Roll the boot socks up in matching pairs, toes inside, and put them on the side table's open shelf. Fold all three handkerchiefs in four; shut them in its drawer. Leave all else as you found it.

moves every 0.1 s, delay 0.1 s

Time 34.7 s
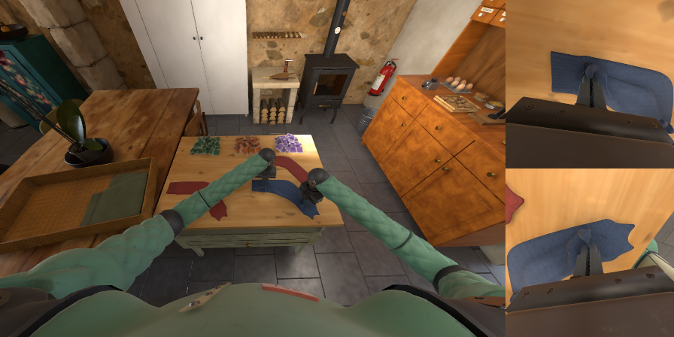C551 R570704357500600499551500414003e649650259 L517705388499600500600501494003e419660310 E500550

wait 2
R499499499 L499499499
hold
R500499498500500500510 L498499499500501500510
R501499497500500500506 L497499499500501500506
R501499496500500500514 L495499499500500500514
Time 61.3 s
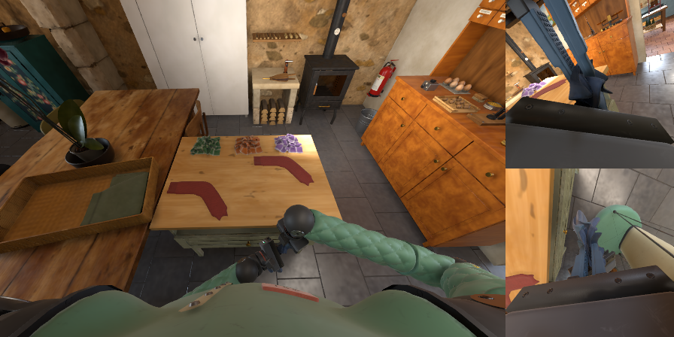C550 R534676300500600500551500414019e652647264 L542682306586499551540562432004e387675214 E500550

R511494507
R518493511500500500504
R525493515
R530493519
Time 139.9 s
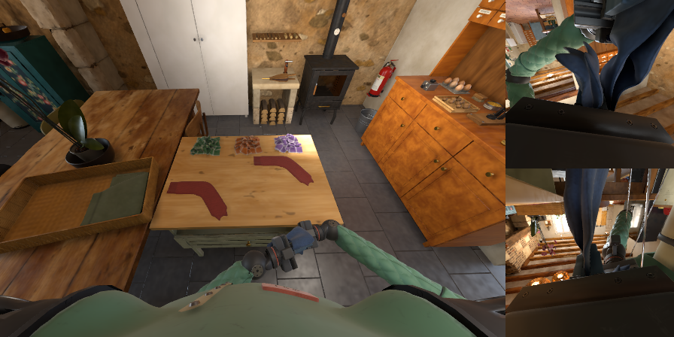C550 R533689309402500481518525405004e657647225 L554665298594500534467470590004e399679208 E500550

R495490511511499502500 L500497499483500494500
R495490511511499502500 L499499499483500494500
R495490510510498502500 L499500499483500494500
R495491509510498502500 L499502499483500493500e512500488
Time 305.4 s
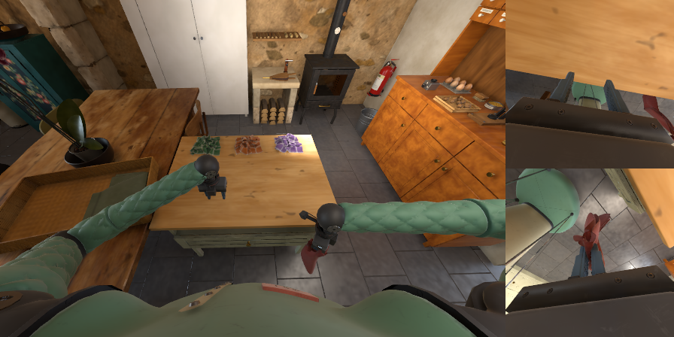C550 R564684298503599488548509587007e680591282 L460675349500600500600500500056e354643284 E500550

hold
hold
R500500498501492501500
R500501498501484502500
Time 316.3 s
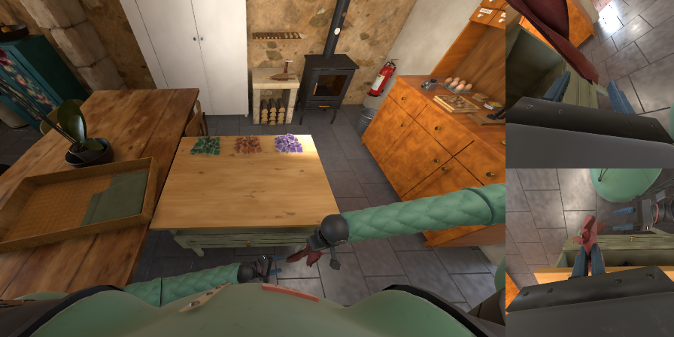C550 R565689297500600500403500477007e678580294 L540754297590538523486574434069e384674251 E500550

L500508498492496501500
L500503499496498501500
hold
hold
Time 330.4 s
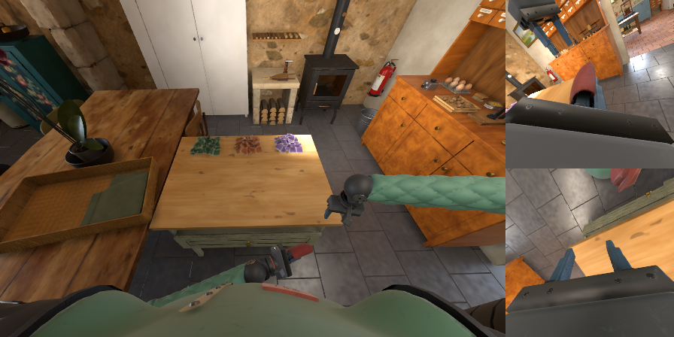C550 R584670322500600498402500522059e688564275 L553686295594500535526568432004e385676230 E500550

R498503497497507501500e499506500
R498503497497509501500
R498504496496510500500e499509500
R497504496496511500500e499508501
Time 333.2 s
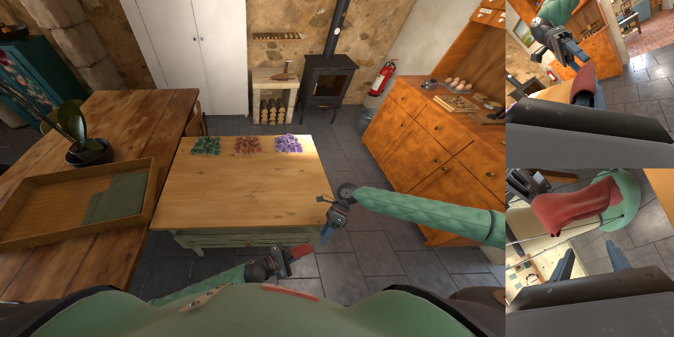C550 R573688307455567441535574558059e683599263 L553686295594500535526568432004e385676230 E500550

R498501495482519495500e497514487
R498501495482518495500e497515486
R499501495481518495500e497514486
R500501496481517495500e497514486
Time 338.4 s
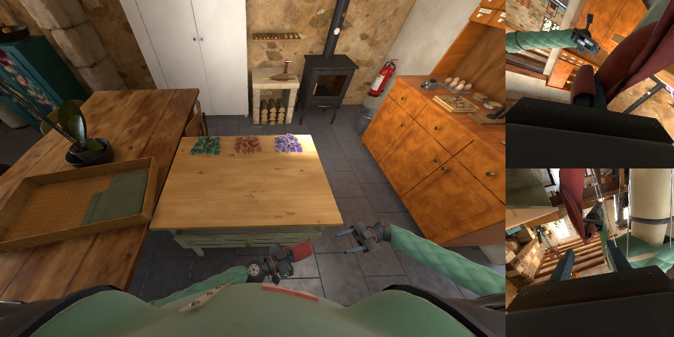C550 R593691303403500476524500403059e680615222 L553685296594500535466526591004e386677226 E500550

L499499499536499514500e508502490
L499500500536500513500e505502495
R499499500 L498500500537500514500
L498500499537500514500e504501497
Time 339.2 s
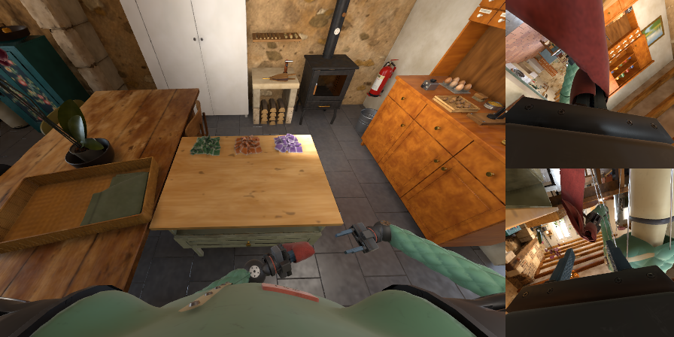C550 R593692303403500476524500403059e679615222 L553685296594500535477422559004e391678216 E500550

L499500499511500504500
L498499500504500501500
hold
hold
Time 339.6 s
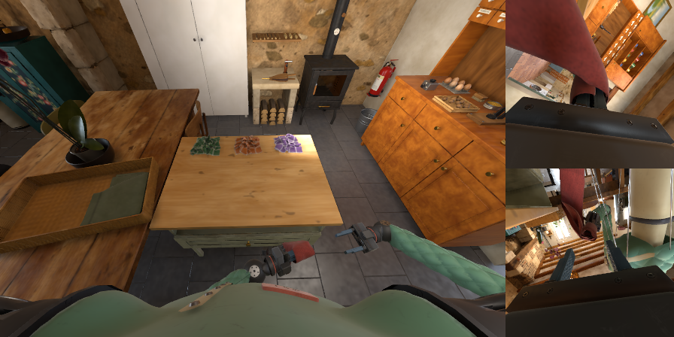C550 R593692304403500476524500403059e679615223 L553686296594500535484411542004e394678212 E500550

hold
hold
hold
hold
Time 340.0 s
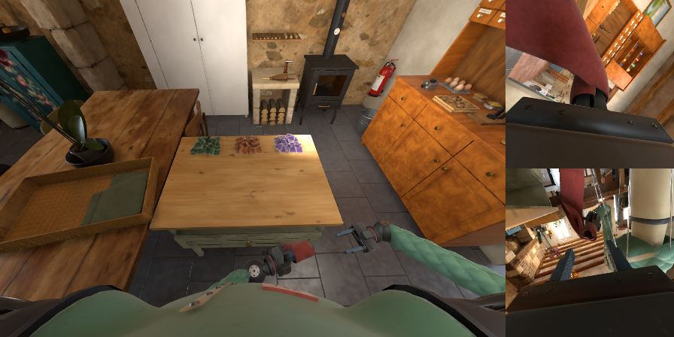C550 R593692303403500476524500403059e679615222 L553686296594500535484411542004e394678212 E500550

hold
hold
hold
hold
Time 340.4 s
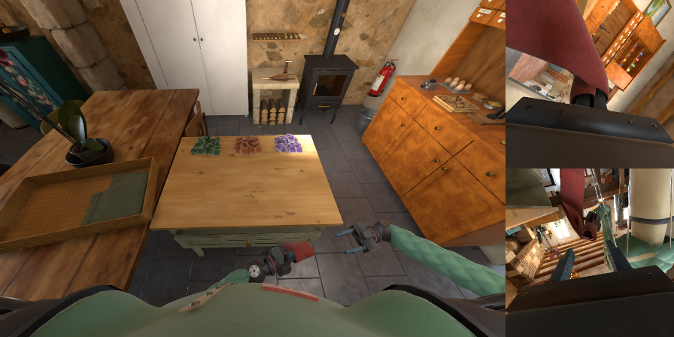C550 R593692303403500476524500403059e679615222 L553686296594500535484411542004e394678212 E500550

hold
L499500499508500503500
L499500499516500506500
L499499499525500510500
L499499499533500513500e499501506
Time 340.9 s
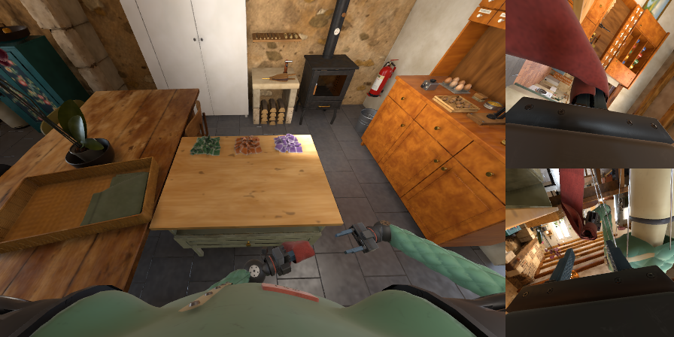C550 R593692303403500476524500403059e679615222 L553686296594500535489404528004e394678212 E500550

L499499499536500513500
L499499499537500514500
L499499499537500514500e500500504
L498500500537500514500
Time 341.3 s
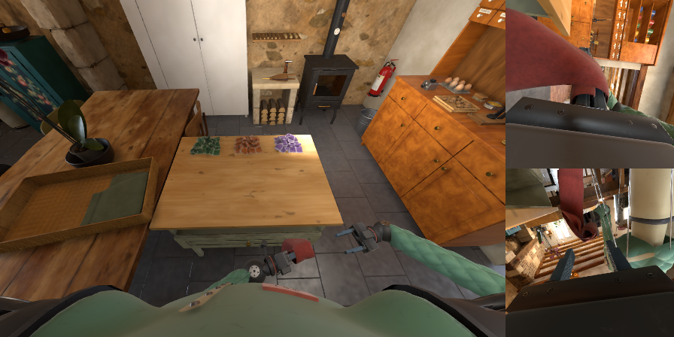C550 R593691303403500476524500403059e679615222 L553685296594500535507402482004e393678214 E500550

L499500499537500514500
L499499499537500514500
L499499499537500514500
L499500499536500513500
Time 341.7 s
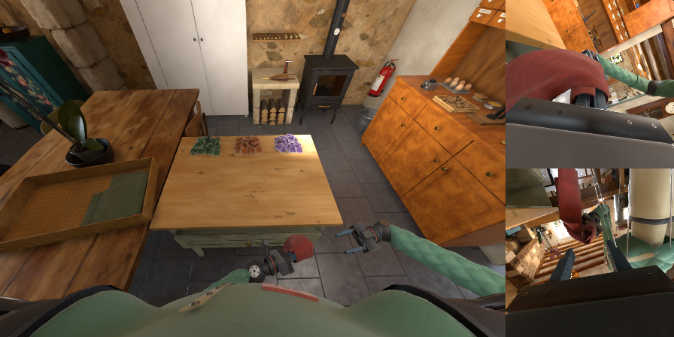C550 R593692303403500476524500403059e679615222 L553686296594500535524429434004e392678214 E500550

L499500499529500511500
L499499499520500508500
L498499499512500504500
Le502501500
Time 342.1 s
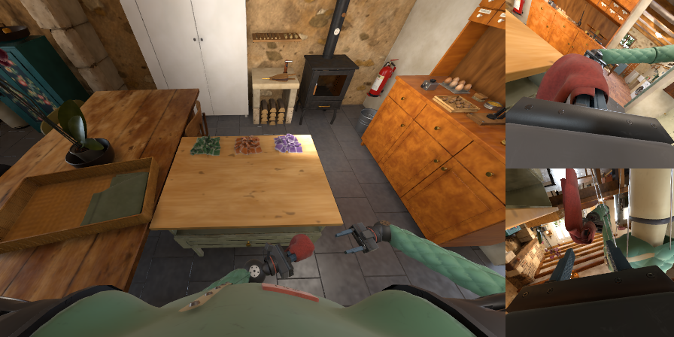C550 R593692303403500476524500403059e679615222 L553686296594500535533469411004e392678215 E500550

Le502501501
Le501501503
Le501501503
Le501501503
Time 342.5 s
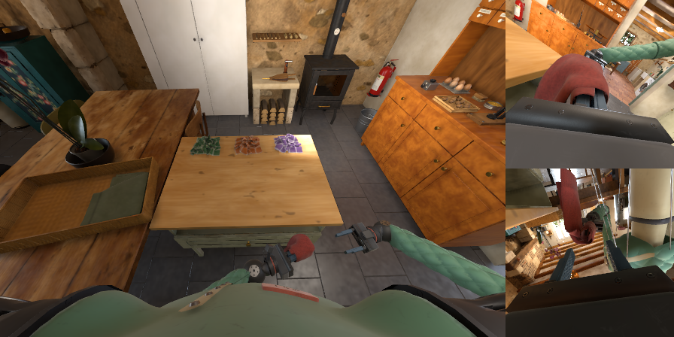C550 R593692303403500476524500403059e679615222 L553686296594499535533471410004e392678215 E500550

hold
hold
hold
hold
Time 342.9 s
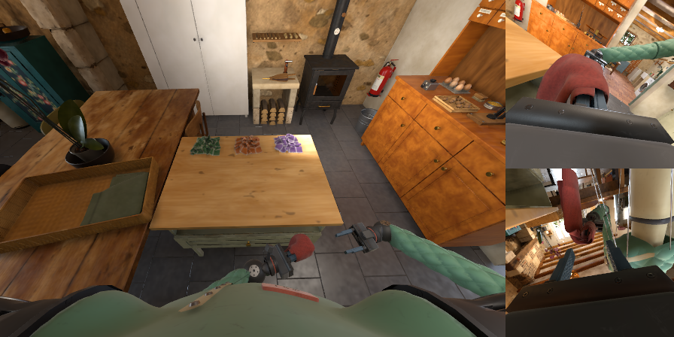C550 R593692303403500476524500403059e679615222 L553686296594499535533471410004e392678215 E500550

hold
hold
hold
hold
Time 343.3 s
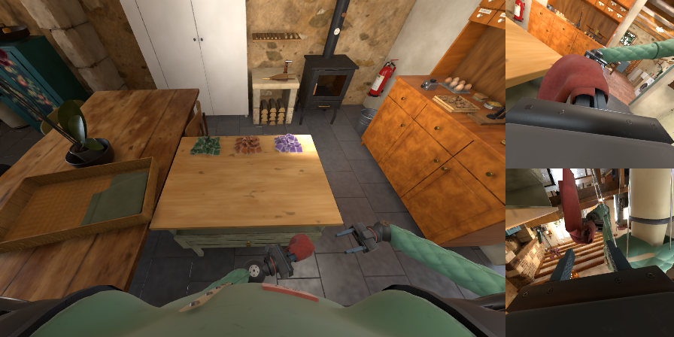C550 R593692303403500476524500403059e679615222 L553686296594499535533471410004e392678215 E500550

hold
hold
hold
hold
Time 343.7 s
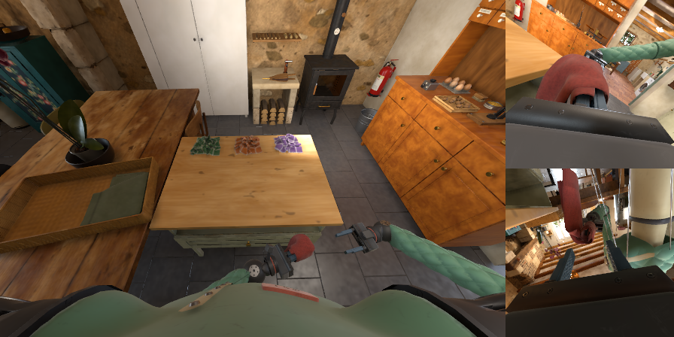C550 R593692303403500476524500403059e679615222 L553686296594499535533471410004e392678215 E500550

hold
hold
hold
hold
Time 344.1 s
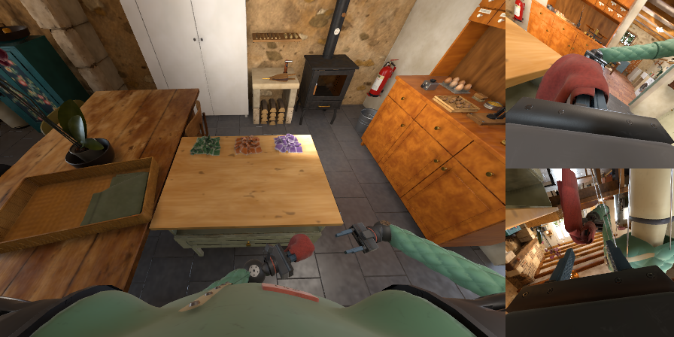C550 R593692303403500476524500403059e679615222 L553686296594499535533471410004e392678215 E500550

hold
hold
hold
hold
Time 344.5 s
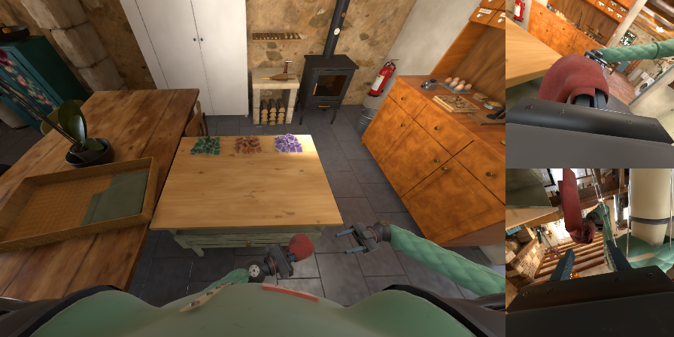C550 R593692303403500476524500403059e679615222 L553686296594499535533471410004e392678215 E500550

hold
hold
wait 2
R498502499500500500503 L499503499500500501500e503501499
R497507498500500500505 L499508499500500502500e505501496
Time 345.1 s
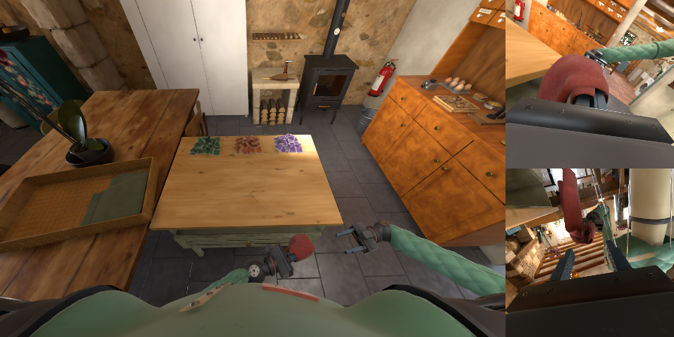C550 R593692303403500476524500403060e679616222 L553686296594500535533471410004e392678214 E500550

R496515497500499501500 L498515499500500503500
R495522497499499502503 L497522500500500504500
R493528498499500502500 L497529500500500505500
R492532498499500502503 L497532500501501506500
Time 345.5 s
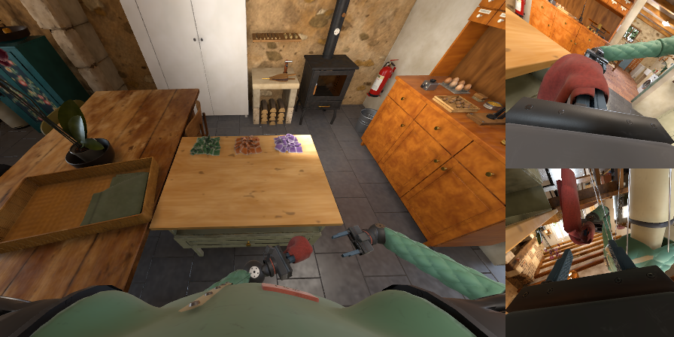C550 R591702303403497475525500403067e674624223 L553695296594505535535472411004e393678214 E500550

R492535497500500503500 L496535499501501507500
R492534498500500503504 L495535499501501507500
R492536498499500503500 L494536499502501507500
R492535499499500502503 L493535499503501507500
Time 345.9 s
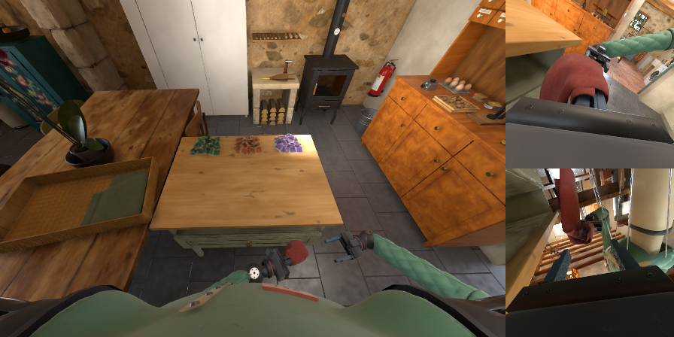C550 R589715302404493475525500403074e667635224 L551709296593513534536476410004e393678216 E500550

R492534500499500502500 L493534499504502508500
R492535501500500502503 L492535499504502508500e502501505
R492535502500500503500 L491535500505502508500e502501505
R492535502499500503504 L490534499505503508500e501501505
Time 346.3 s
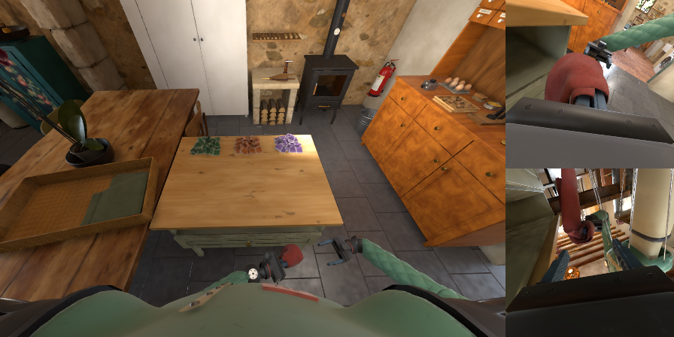C550 R586733303404487475525500403080e653650229 L548726296592523532536487408004e393678219 E500550

R491535502499500502500 L489533499506503508500e499501508
R492534503500500502503 L489533499507503509500
R492534504500500502500 L488533499507503509500
R492533504499500502500 L488531500507504508500
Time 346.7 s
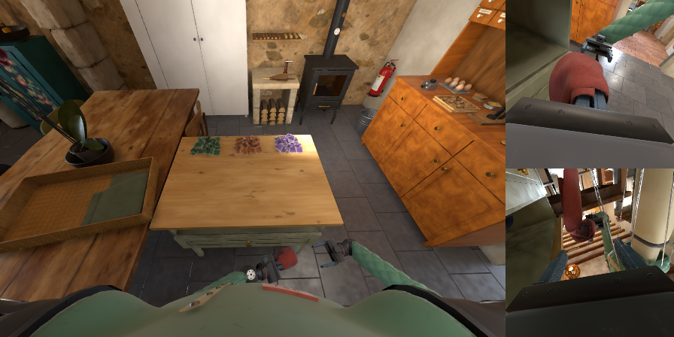C550 R582749304405483476525500403087e640661237 L544740296590531531532500405004e392678222 E500550

R493530505499500502500 L488528500507504508500
R494526504500499502503 L489525499507503507500e501501504
R496517502 L492517499505502505500
R497509501500500500500 L495510499503501503500
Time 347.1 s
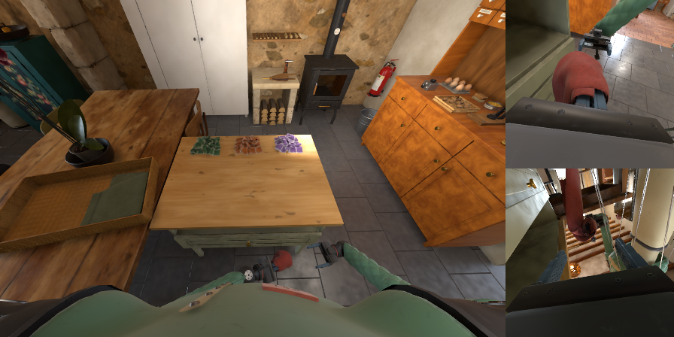C550 R581760306405479475525500403090e628668246 L540750296588537530527511405004e392678224 E500550

R498503500500500500500
L499501499
R500499499
hold
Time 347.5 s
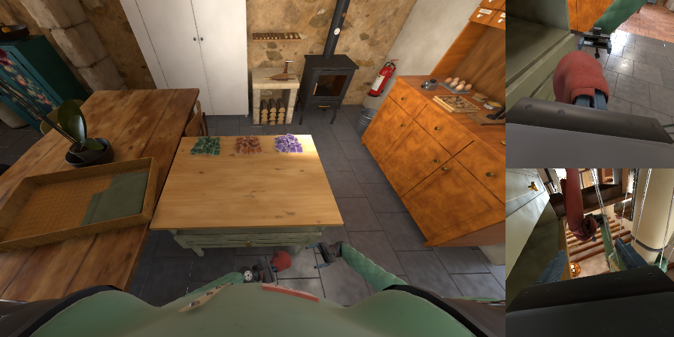C550 R580761306405479475525500403090e626669248 L540752296588538530527513405004e392678224 E500550

hold
L499499499506503502500
L499499499514506505500
L499499500523510508500e502501499
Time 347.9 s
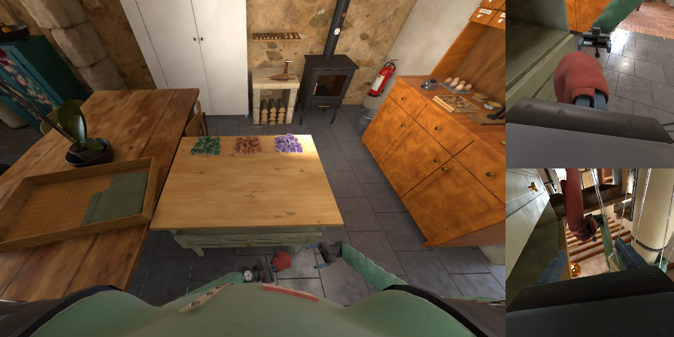C550 R580761306405479475525500403090e626669248 L540752296588538530523523405004e391678226 E500550

L499499500531514511500e502501499
L500499499536515512500e504501496
L499498500537515512500e501500502
L500499498536515512500
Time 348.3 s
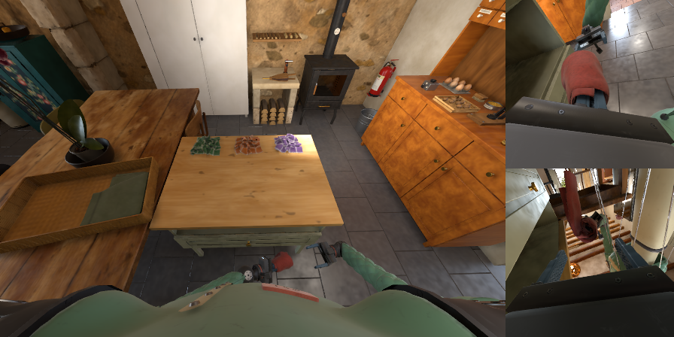C550 R580761306405479475525500403090e626669248 L540752296588538530496568426004e391678225 E500550

L500499500534515512500e489496531
L499499500534515512500e484494546
L498499500536516512500
L499499499532515511500
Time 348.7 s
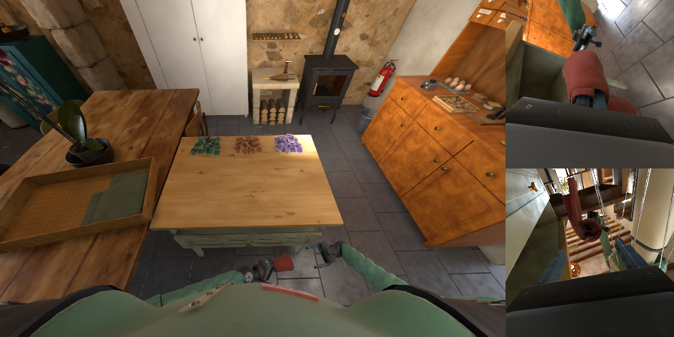C550 R580761306405479475525500403090e626669248 L540752296588538530473590466004e387677236 E500550

L500498499525511509500
L500498498516507505500
L500498498507503502500
hold
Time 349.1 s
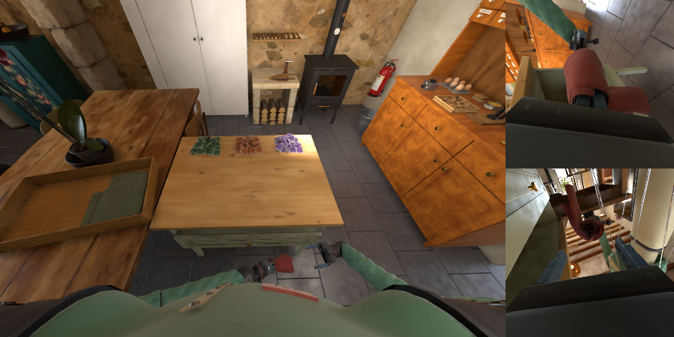C550 R580761306405479475525500403090e627669248 L540752296588538529460592501004e385676241 E500550

hold
L499499500501500500500
hold
hold
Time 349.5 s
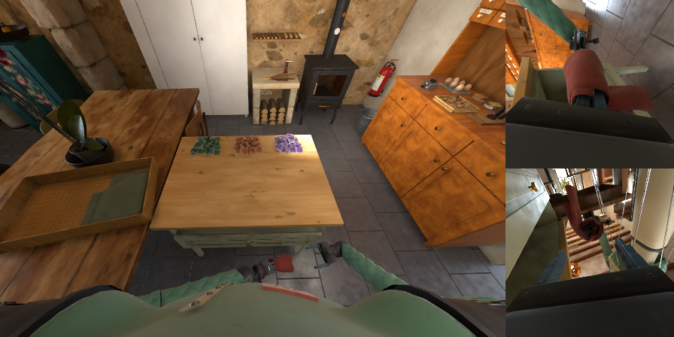C550 R580761306405479475525500403090e627669248 L540752296588538530460592501004e386676240 E500550

hold
hold
hold
hold
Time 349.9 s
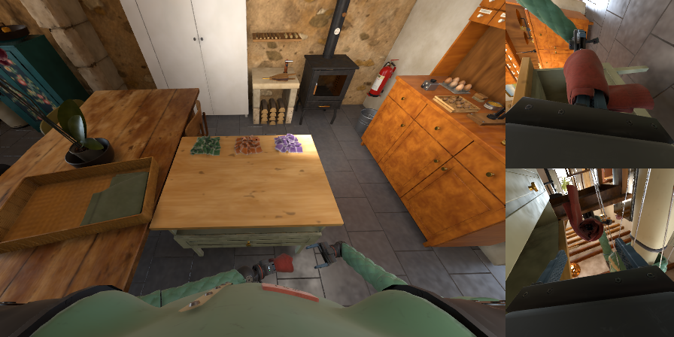C550 R580761306405479475525500403090e627669248 L540752296588538530460592501004e386676240 E500550

hold
hold
hold
hold
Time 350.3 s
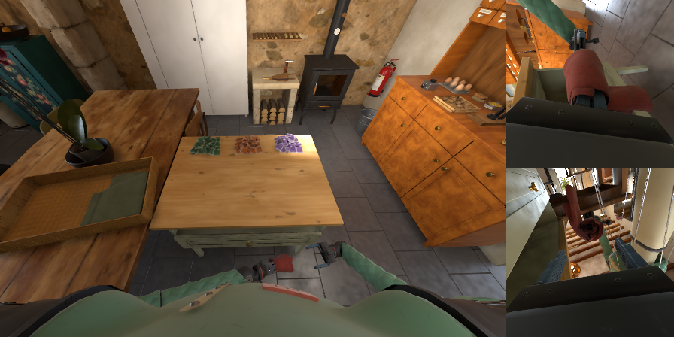C550 R580761306405479475525500403090e627669248 L540752296588538530460592501004e386676240 E500550

hold
hold
hold
hold
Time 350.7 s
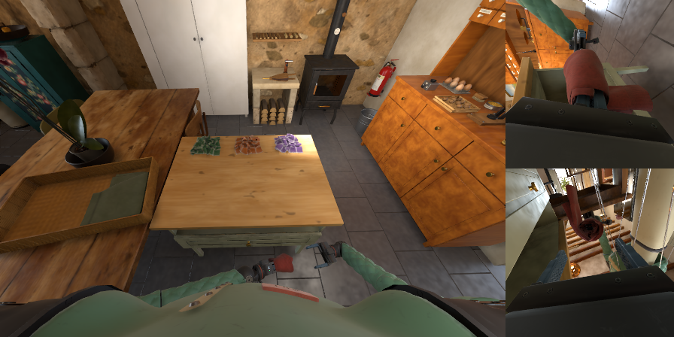C550 R580761306405479475525500403090e627669248 L540752296588538530460592501004e386676240 E500550

hold
L499499499508503502500
L499499499517507506500
L499499500525511509500
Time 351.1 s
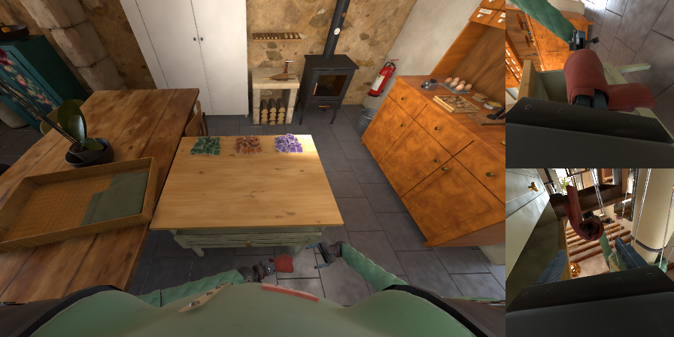C550 R580761306405479475525500403090e627669248 L540752296588537530458590510004e385676241 E500550

L500498499533514511500
L500498499536516512500
L500499499536516512500
L499499500536516512500
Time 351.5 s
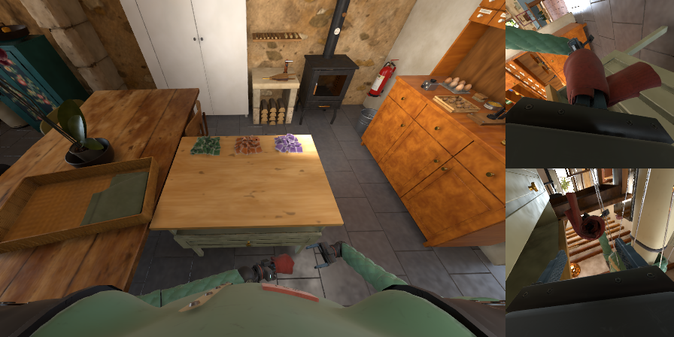C550 R580761306405479475525500403090e627669248 L540752296588538530452566558004e386676240 E500550

L499499500536516512500
L499498499537516512500
L500498499537515512500
L500499499537515513500
